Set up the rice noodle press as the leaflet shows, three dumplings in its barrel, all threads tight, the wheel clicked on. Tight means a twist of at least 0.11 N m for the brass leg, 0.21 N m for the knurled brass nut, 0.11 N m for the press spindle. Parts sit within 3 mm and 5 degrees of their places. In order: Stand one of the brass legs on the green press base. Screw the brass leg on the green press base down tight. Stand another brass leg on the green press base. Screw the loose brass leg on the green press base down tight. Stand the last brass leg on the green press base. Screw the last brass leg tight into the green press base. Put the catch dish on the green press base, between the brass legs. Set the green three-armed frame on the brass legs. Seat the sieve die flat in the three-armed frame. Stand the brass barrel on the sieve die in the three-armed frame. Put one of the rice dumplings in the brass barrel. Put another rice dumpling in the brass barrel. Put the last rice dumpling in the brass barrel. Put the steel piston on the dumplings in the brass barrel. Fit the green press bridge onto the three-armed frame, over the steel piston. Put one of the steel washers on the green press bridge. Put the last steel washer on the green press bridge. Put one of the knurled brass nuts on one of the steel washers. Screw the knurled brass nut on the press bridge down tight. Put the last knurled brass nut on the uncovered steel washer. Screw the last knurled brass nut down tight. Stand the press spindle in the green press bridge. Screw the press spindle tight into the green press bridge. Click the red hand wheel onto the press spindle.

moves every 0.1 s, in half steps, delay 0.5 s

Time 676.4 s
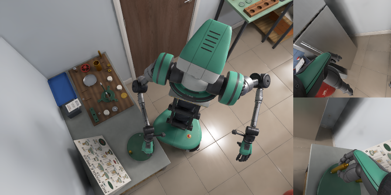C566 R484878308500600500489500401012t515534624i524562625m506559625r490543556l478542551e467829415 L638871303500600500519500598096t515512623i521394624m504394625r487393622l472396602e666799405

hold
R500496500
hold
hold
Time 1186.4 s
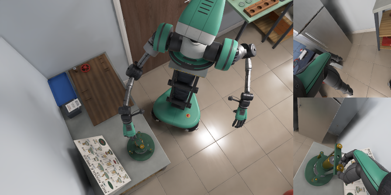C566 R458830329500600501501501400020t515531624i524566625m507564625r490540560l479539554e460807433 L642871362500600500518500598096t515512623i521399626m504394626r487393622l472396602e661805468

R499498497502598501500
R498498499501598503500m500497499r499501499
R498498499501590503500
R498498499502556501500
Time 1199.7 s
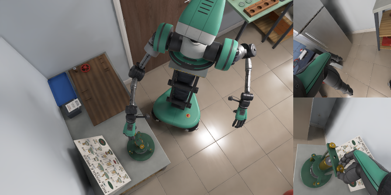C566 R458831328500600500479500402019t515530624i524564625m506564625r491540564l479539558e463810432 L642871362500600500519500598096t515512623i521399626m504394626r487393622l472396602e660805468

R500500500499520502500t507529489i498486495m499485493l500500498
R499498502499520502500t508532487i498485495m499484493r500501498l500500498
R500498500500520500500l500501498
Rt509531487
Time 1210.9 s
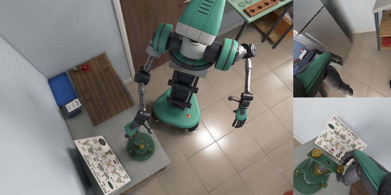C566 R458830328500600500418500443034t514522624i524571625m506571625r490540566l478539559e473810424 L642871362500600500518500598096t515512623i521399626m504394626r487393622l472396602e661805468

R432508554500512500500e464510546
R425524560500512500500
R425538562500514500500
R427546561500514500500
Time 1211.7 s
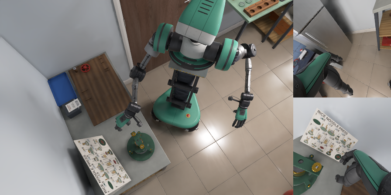C566 R439827344500600500412500453042t515518624i524575625m506575625r490540566l478539559e462812437 L642871362500600500519500598096t515512623i521399626m504394626r487393622l472396602e660805467

R425548560502514501500
R427548561500514500500
R427550561500514500500
R427548561499514502500
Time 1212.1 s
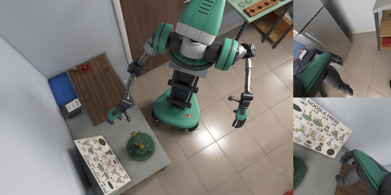C566 R423838357500600500407500463042t515518624i524575625m506575625r490540566l478539559e458816449 L642871362500600500518500598096t515512623i521399626m504394626r487393622l472396602e660805467

R427548561499514502500e487496536
R427548561500514500500
R427548561500514500500
R431546558499512502500
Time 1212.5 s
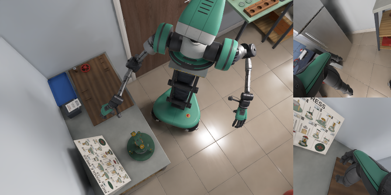C566 R407849370501600500404501472042t515518624i524575625m506575625r490540566l478539559e456817458 L642871362500600500519500598096t515512623i521399626m504394626r487393622l472396602e660805467

R437542554499512502500
R446534547499510502500
R460526533502508501500
R473518523502506501500
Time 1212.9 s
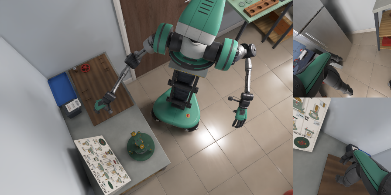C566 R391860383501600500402501482042t515518624i524575625m506575625r490540566l478539559e454816464 L642871362500600500519500598096t515512623i521399626m504394626r487393622l472396602e660805468

R485508511
hold
hold
hold
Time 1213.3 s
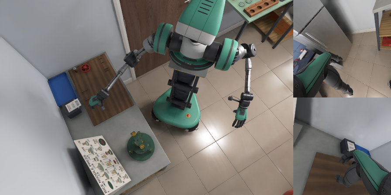C566 R377869394500600500400500490042t515518624i524575625m506575625r490540566l478539559e452815465 L642871362500600500519500598096t515512623i521399626m504394626r487393622l472396602e660805468

hold
B500497498
B500491493
B500483486
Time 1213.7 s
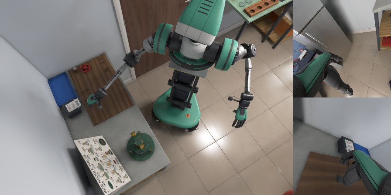C566 R375871396500600500400500492042t515518624i524575625m506575625r490540566l478539559e452814465 L642871362500600500518500598096t515512623i521399626m504394626r487393622l472396602e660805468

B500474479
B500466473
B500460468
B500456464
B499452460
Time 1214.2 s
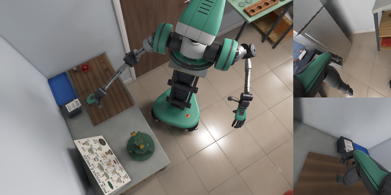C566 R372870399500600500400500494042t515518624i524575625m506575625r490540566l478539559e449814469 L639871361499600500520500598096t515512623i521399626m504394626r487393622l472396602e657805467

R502500501 B499450458
B499449459
B499450460
B500453462
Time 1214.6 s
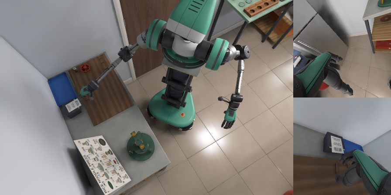C566 R353871422500600500400500503042t515518624i524575625m506575625r490540566l478539559e435814485 L615871361500600500528500596096t515512623i521399626m504394626r487393622l472396602e642805464

B500458465
B500464470
B500471476
B500478482
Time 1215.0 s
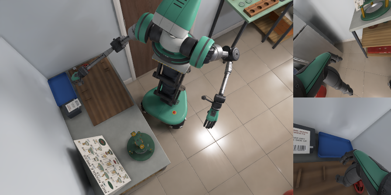C566 R330871456500600500401500515042t515518624i524575625m506575625r490540566l478539559e420814509 L583871363500600500540500592096t515512623i521399626m504394626r487393622l472396602e622805462

B500487489
hold
hold
hold
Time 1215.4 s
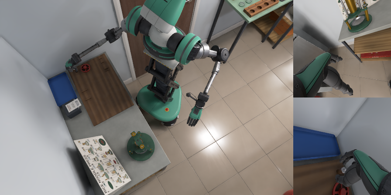C566 R315871486501600500403501525042t515518624i524575625m506575625r490540566l478539559e410814527 L557870368500600500549500587096t515512623i521399626m504394626r487393622l472396602e608805462

hold
hold
hold
hold
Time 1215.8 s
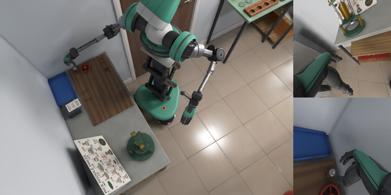C566 R312871494500600500404501527042t515518624i524575625m506575625r490540566l478539559e409814532 L551870370500600500551500586096t515512623i521399626m504394626r487393622l472396602e605805462

hold
hold
hold
hold
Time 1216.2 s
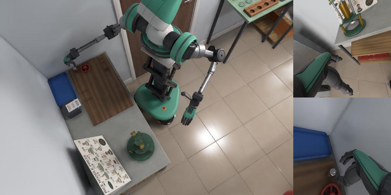C566 R312871493500600500404500527042t515518624i524575625m506575625r490540566l478539559e409815531 L551871369500600500551500586096t515512623i521399626m504394626r487393622l472396602e605805462

hold
R500502500
R503508499
R503514497
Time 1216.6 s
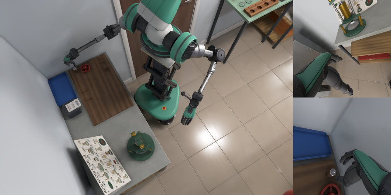C566 R312871493500600500404500527042t515518624i524575625m506575625r490540566l478539559e409814531 L551871369500600500551500586096t515512623i521399626m504394626r487393622l472396602e605805462

R503518497
R503518497
R505518498
R503516497
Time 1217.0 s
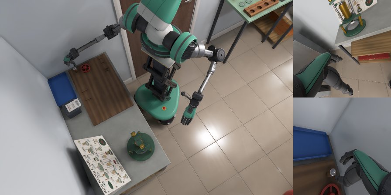C566 R312871493500600500404500527042t515518624i524575625m506575625r490540566l478539559e409815531 L551871369500600500551500586096t515512623i521399626m504394626r487393622l472396602e605805462

R503510499
hold
hold
R500500500
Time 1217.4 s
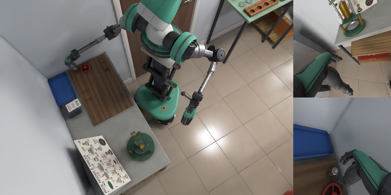C566 R313875493500600500404500527042t515518624i524575625m506575625r490540566l478539559e409816530 L551871369500600500551500586096t515512623i521399626m504394626r487393622l472396602e605805462

hold
hold
hold
hold
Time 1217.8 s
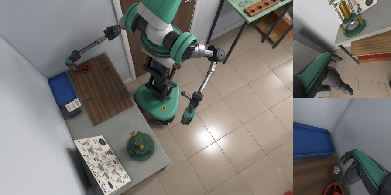C566 R313877492500600500404500527042t515518624i524575625m506575625r490540566l478539559e410816530 L551871369500600500551500586096t515512623i521399626m504394626r487393622l472396602e605805462

hold
hold
R498498499
hold
R500500500
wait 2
R500508500
R499518502
R499528502
R499534502t500503500i500498500m500497500
R500530500i500499500m500499500
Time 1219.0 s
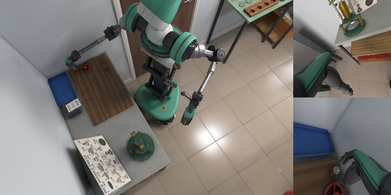C566 R313877492500600500404500527042t515518624i524575625m506575625r490540566l478539559e410816530 L551871369500600500551500586096t515512623i521399626m504394626r487393622l472396602e605805462

R500520500t500508499i500497500m500496499r500500499l501500499
R500510500t500502500m500498500r500500501l501500500
Rt500504500i500498500m500497500r500500499
R500500500t500498501m500500501r500500501
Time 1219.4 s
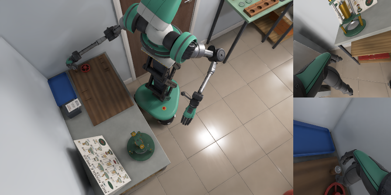C566 R313882492501600500404500527042t515518624i524575625m506575625r490540566l478539559e410816527 L551871369500600500551500586096t515512623i521399626m504394626r487393622l472396602e605805462

Rt500503500i500498500m500499500r500500499
Rt499500500i500499500m500498500r500500501
Rt500504500i500496500m500495500
Rt500503500i500496500m500495500
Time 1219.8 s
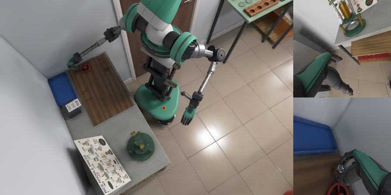C566 R313886492500600500404500527033t515524624i524572625m506571625r490540566l479539559e410817526 L551871369500600500551500586096t515512623i521399626m504394626r487393622l472396602e605805462

Rt500503500m500495500
Rt500504500i500496500m500495500
Rt500499500i500496500m500495500
Ri500496500m500500499
Rt500506499i500499500m500497499r500500499
Rt501515497i499498499m500495498r500500497l500500498
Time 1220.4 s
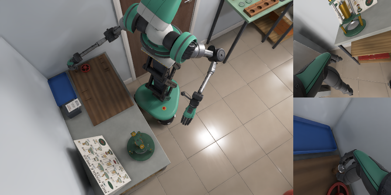C566 R313886492500600500404500527026t515527624i523568625m506567625r490540566l479539559e410817526 L551871369500600500551500586096t515512623i521399626m504394626r487393622l472396602e605805462

hold
R500496500t501512497i499496499r500500497l501500497
R500490500t501512497i499493499m500493498r500500497
R500482500i500493498r500500497l501500498
R500476500m499492497r500500497l500500498
R500472500t500513496r500500497l500500498
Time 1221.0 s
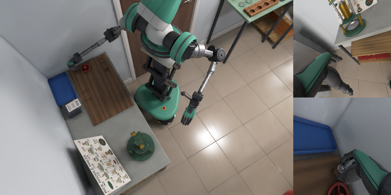C566 R313886493500600500404500527022t515528624i523566625m506564625r490540565l479539558e410817526 L551871369500600500551500586096t515512623i521399626m504394626r487393622l472396602e605805462

R500472500t501515495i499493498l500500498
R500474500t501517495i498492498m500491497r500501497l500501498
R500478500l500501498
R500486500m500491496
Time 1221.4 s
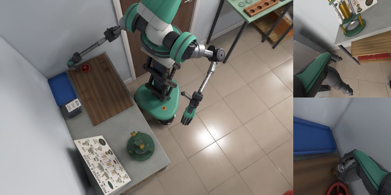C566 R313883493500600500404500527021t516529624i524566625m507564626r490540561l479539556e410817528 L551871369500600500551500586096t515512623i521399626m504394626r487393622l472396602e605805462

Rr500501498l500501499
hold
hold
R504490495500496500500r499502499l500501499
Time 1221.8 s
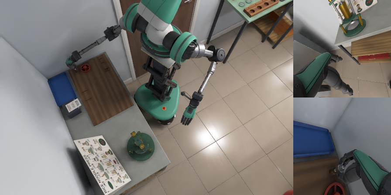C566 R313878493500600500404500527020t516529624i524565625m506564626r490541558l479540553e410816530 L551871369500600500551500586096t515512623i521399626m504394626r487393622l472396602e605805462

R509476489500494500500
R516462476500488500500
R526452463500482500500
R539444449500474500500
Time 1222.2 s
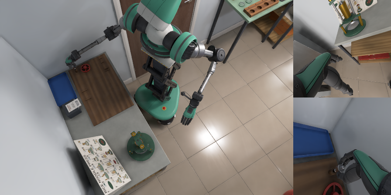C566 R313877493500600500404500527020t516529624i523565625m506563625r490542556l478541552e410816530 L551871369500600500551500586096t515512623i521399626m504394626r487393622l472396602e605805462

R548438437500468500500
R553436431500464500500e500492522
R555436430499464497500
R555436430499464497500
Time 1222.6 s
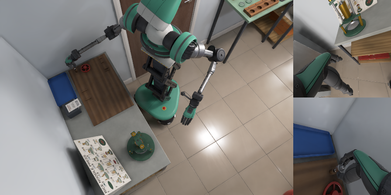C566 R316871489500600500402500521020t516529624i523565625m506563625r490543556l478542551e411816533 L551871369500600500551500586096t515512623i521399626m504394626r487393622l472396602e605805462

R554438427501462498500t500517495m500492497
R554436427501462498500
R554434427499462497500
R554434427498462499500
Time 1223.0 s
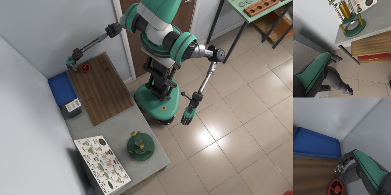C566 R326857476499600500400499497020t516529624i523565625m506563625r490543556l478542551e411815538 L551871369500600500551500586096t515512623i521399626m504394626r487393622l472396602e605805462

R554434427498464499500
R556436428499464497500
R555434430501462498500
R553434429500462500500
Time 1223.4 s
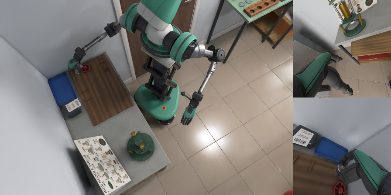C566 R338844460500600501405500469020t515529624i523565625m506563625r490543556l478542551e409814536 L551871369500600500551500586096t515512623i521399626m504394626r487393622l472396602e605805462

R553438429498464499500
R548444436499468497500
R542450446499472497500
R531462461498480499500
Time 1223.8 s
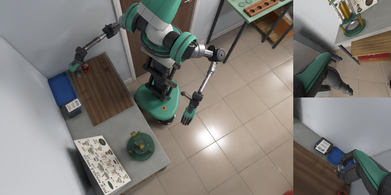C566 R351830445500600500417500444020t515529624i523565625m506564625r490543556l478542551e406811529 L551871369500600500551500586096t515512623i521399626m504394626r487393622l472396602e605805462

R522474472500486500500
R510486487500492500500
R502494496
hold
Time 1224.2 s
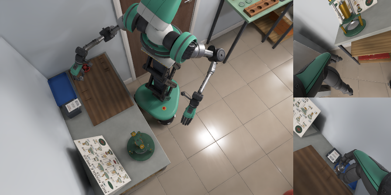C566 R362817431500600501434500425020t515529624i523565625m506564625r490543556l478542551e402808518 L551871369500600500551500586096t515512623i521399626m504394626r487393622l472396602e605805462

R500498500
hold
B501503504
B503512513
